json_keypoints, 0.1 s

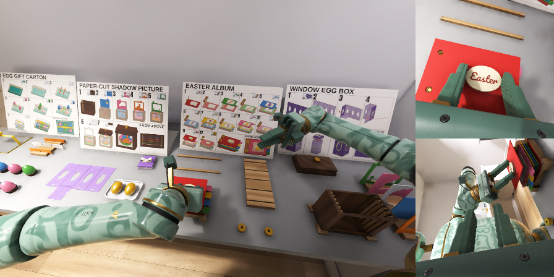R 452 -327 199, -4 99 -12, 14 -12 -98, 24. L 455 -83 92, 61 -37 -70, -50 -87 1, 46. Base. Head -22 39. Camera 178 -33 508, 72 -29 -63, -38 -93 0
{"right": {"points": [457.6, -446.3, 214.2, 449.3, -324.7, 221.0, 455.4, -329.9, 177.6]}, "left": {"points": [381.3, -38.8, 176.2, 437.9, -111.4, 92.4, 471.2, -53.9, 91.4]}, "base": [0.0, 0.0, 0.000], "head": [-0.388, 0.680]}

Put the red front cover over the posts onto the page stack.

{"right": {"points": [457.4, -446.3, 214.4, 449.2, -324.7, 221.1, 455.4, -330.0, 177.6]}, "left": {"points": [382.1, -38.1, 174.7, 441.3, -106.4, 90.8, 469.6, -57.5, 90.0]}, "head": [-0.387, 0.680]}
